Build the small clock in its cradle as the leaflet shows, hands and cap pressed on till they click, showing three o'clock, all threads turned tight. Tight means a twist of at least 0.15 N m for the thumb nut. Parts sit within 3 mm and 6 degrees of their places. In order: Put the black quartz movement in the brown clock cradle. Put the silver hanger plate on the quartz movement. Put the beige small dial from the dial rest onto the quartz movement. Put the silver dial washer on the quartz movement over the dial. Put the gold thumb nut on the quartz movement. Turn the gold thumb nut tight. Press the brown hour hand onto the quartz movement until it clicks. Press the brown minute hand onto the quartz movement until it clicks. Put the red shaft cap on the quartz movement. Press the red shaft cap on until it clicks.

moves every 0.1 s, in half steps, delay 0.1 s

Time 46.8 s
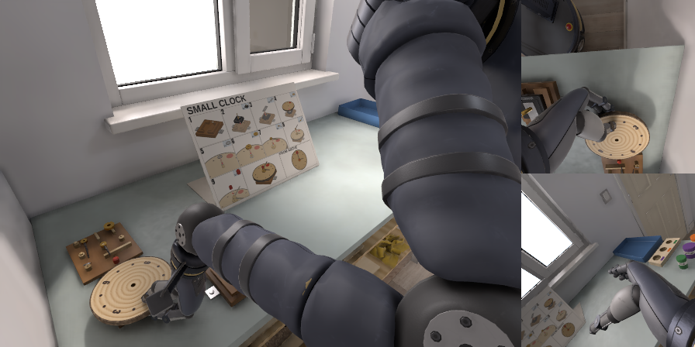C531 R639560450407530522524503597096t515488623i521606624m504606625r487607622l472604602e702569343 L453616327417551521450414512005t515463624i526444626m505443625r490460561l479461555e535546272

Lt506461478i493523489r500499497l500500498
L502500499500500500500
L502496499500500506500
L502494499502500510500r499499499l500499499
L502494499502500512500
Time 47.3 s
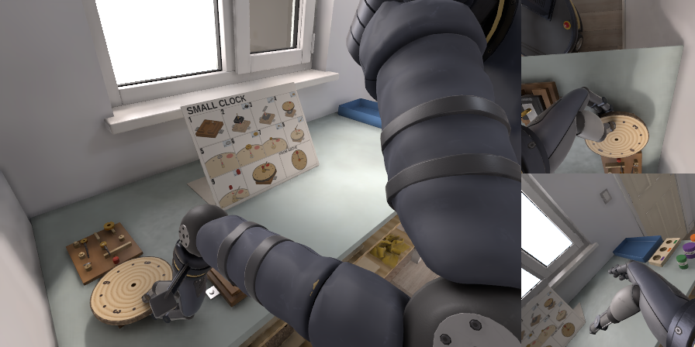C531 R639560450407530522524503597096t515488623i521606624m504606625r487607622l472604602e702569343 L453615327415548521453412512005t515463624i525444626m505443625r490459558l479461553e536546272

L502492499502500512500
L501492502504500511500t507461478r500499499l500499499
L500492500504500511500e530510506
L502492499503500514500
L502492499503502514500
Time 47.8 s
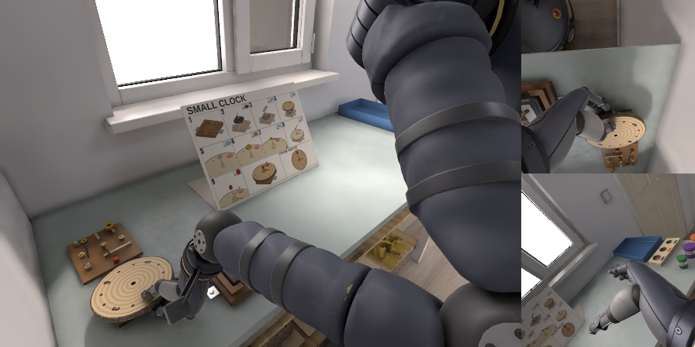C531 R639560450407530522524503597096t515488623i521606624m504606625r487607622l472604602e702569343 L453613327410538523463407509004t514464624i524445625m505444624r490458556l478459551e543548273

L501492502503502514500
L500494500503500514500t507459477i495520490m500518491r500499499l500499500
L500494500503500514500e524504506
L502492499503500514500e518498502
L502492499505500513500e516498503
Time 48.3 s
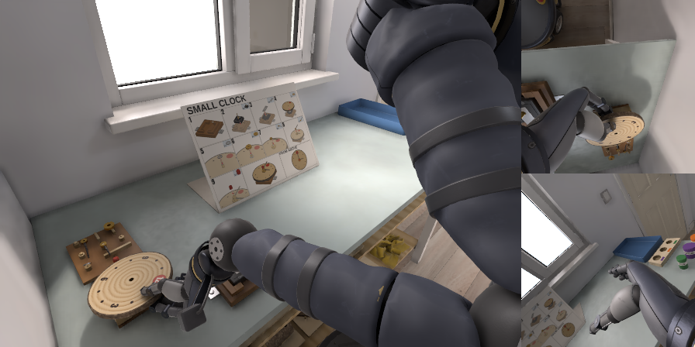C531 R639559450407530522524503597096t515488623i521606624m504606625r487607622l472604602e702569343 L453611327406525524476403507004t514463624i522445625m506444624r490457556l478458551e551550274

L500492500505500513500e516500503
L500490500502500512500e515498501
L500476500501500508500e503484490
L500454500502500506500e489464476
L503446503501494502500e487466477
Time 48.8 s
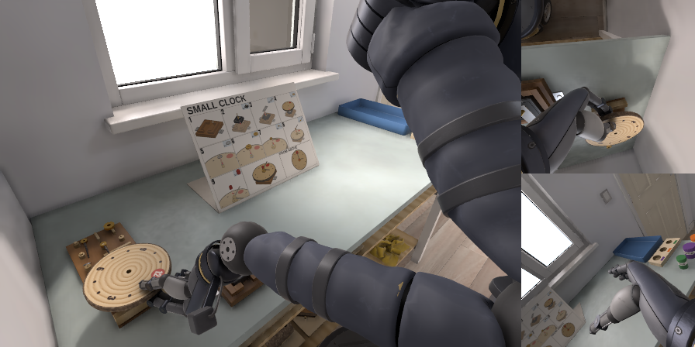C531 R639560450407530522524503597096t515488623i521606624m504606625r487607622l472604602e702569343 L453606327404515525485401504004t514463624i522445625m506444624r490457556l478458551e554548274

L508452510500486500500e490488491
L514466520500472500500e495526515
L522486530500456500500e494566541
L527496537500446500500e491594567
L526500541500442500500e479600581
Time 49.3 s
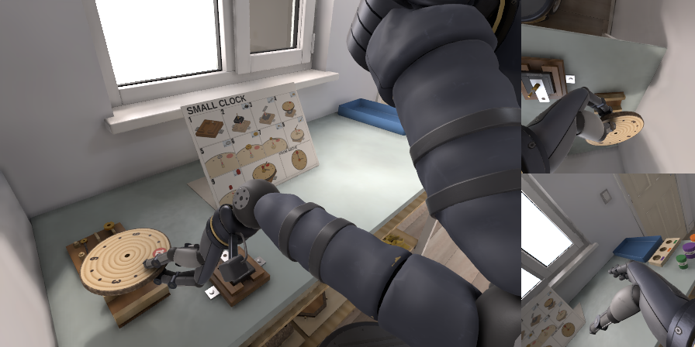C531 R639560450407530522524503597096t515488623i521606624m504606625r487607622l472604602e702569343 L457597331401515499485401500003t514463624i522445625m506444624r490457556l478458551e551550275

L526500541500440500500e451586579
L526502539500440500500e425570573
L523502538500440500500e414556573
L521500539501440502500e426554586
L520500537501440502500m499516492e459558605
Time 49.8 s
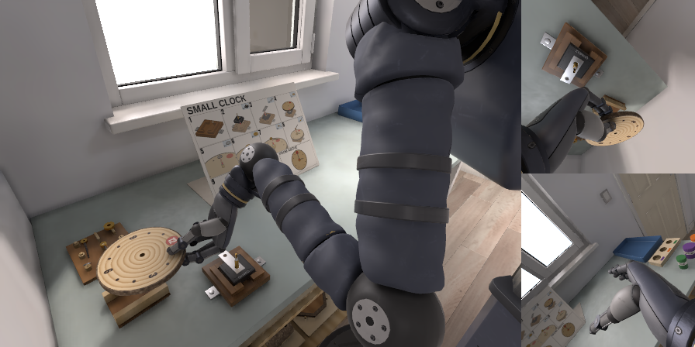C531 R639559450407530522524503597096t515488623i521606624m504606625r487607622l472604602e702569343 L464597339416515448487401492003t514463624i522445625m506445624r490457556l478458551e537571295

L520500537500440500500e518570645
L520500537500440500500e567566684
L525500538500442500500e572542695
L524500536499442498500e550514682
L522502535499442498500e526494665
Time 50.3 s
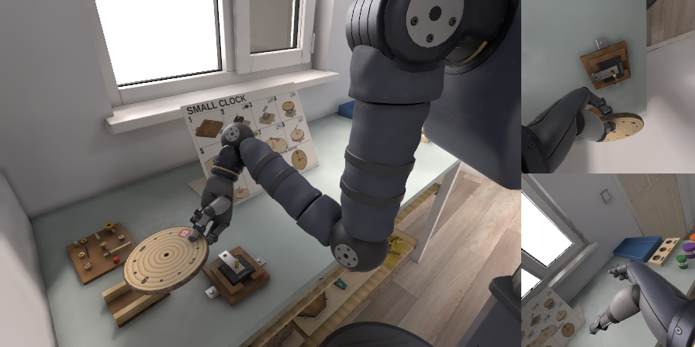C531 R639560450407530522524503597096t515488623i521606624m504606625r487607622l472604602e702569343 L472597347458516411494401485003t514463624i522446625m510444625r490457556l478458551e542587336

L519502533498444501500i497519490m495517490e511478648
L518502532498444501500e499468633
L520500531500444500500e488460620
L520500531500442500500t509459477i495517492m496519490e479454608
L517500528500442500500e472450596
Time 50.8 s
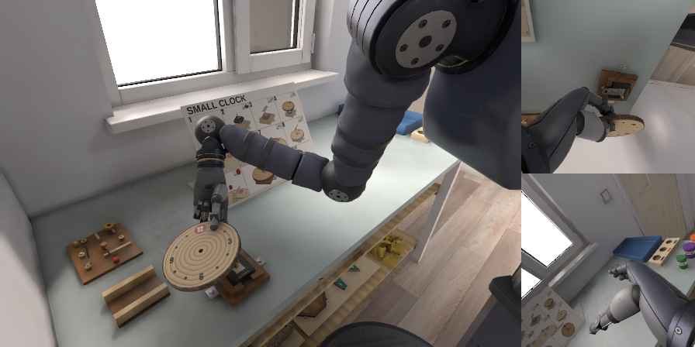C531 R639560450407530522524503597096t515488623i521606624m504606625r487607622l472604602e702569343 L480597356511516402502401484003t513463624i525447624m509443625r490457556l478458551e545581375

L516500526500444500500e467448583
L517506521500452500500t511459476e470456563
L515518516498462501500e477472534
L508526510498476501500e483488513
L504528505500490500500e492498501
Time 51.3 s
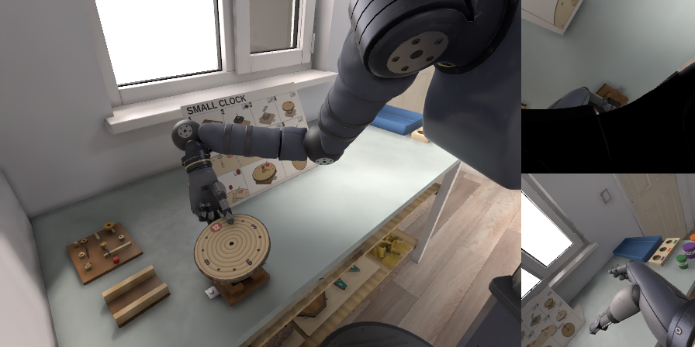C531 R639560450407530522524503597096t515488623i521606624m504606625r487607622l472604602e702569343 L486600362553515416508401488003t512463624i526447625m507443625r490457556l478458551e537569394

L501522502500498500500e497502499
L500510500t512459476i493517491
hold
hold
hold
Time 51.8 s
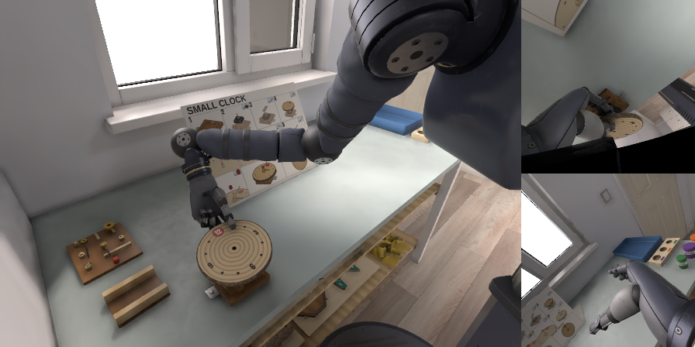C531 R639560450407530522524503597096t515488623i521606624m504606625r487607622l472604602e702569343 L486603363555515418508401488003t513463624i524446625m506444625r490457556l478458551e536569395

Lt512459476i496520490m499518490
hold
hold
L502502499494500500500m500515492
L501506497490498502500
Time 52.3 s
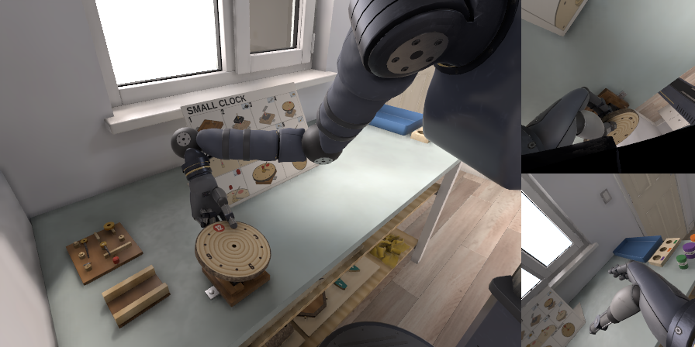C531 R639560450407530522524503597096t515488623i521606624m504606625r487607622l472604602e702569343 L486603363555514418508401488003t517463624i521444625m505447624r490457556l478458551e536569395

L501506497486498503500
L502508499486498503500t504459476i498522489m496515491
L502514499
L502522499496500501500
L500526500t503460476m500512493
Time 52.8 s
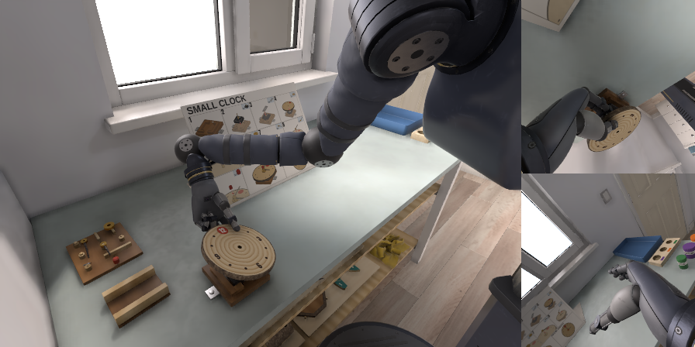C531 R639560450407530522524503597096t515488623i521606624m504606625r487607622l472604602e702569343 L486606362556508417510401498002t520463624i523443626m504447624r490457556l478458551e536570393

L500526500
L500522500
L500516500t500462478i496525488m504510495
L500508500
Lt498464479i495527487m503511494
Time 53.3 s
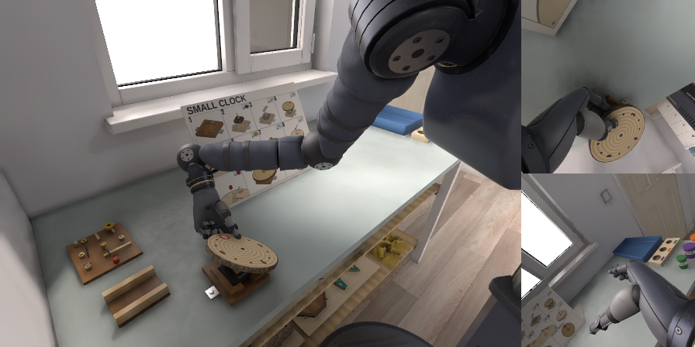C531 R639560450407530522524503597096t515488623i521606624m504606625r487607622l472604602e702569343 L486612362556507417511401499001t522460623i523441626m504447624r490457556l478458551e535571392

L499502498
Lt495464479
hold
hold
L500494500t493463479
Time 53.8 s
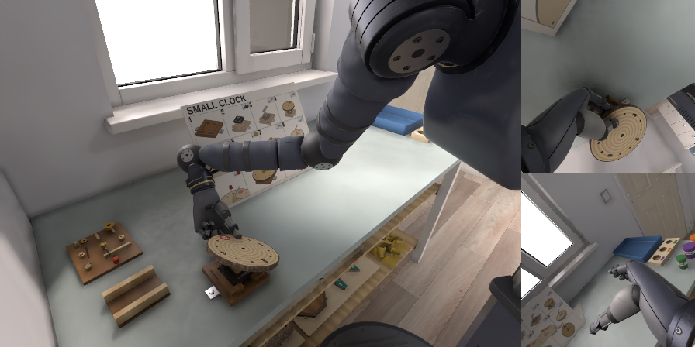C531 R639560450407530522524503597096t515488623i521606624m504606625r487607622l472604602e702569343 L486612362556507417511401499002t523461623i526441626m507447624r490457556l478458551e535571392

L500488500
L500484500
L499484498t493463479
L499482498i493525488m498514492
L500482500
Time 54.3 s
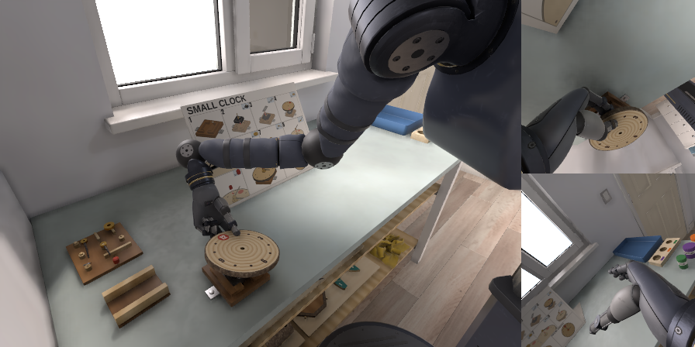C531 R639560450407530522524503597096t515488623i521606624m504606625r487607622l472604602e702569343 L486608362555507417511401498003t519462624i526443626m507444626r490457556l478458551e536570392

L500484500i494523489m500518490
L500486500t500463479m503520489
L500490500
hold
Li496519490m497520489
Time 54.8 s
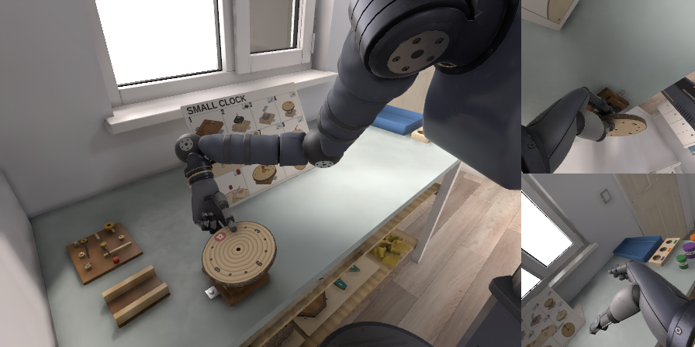C531 R639560450407530522524503597096t515488623i521606624m504606625r487607622l472604602e702569343 L486605362555507417511401498003t511462623i523447625m508442626r490457556l478458551e536570393

hold
Lt511464480i497515492m496522487
Lt518467483i498510495m496523486
Lt520467483i499511494m496524486
hold
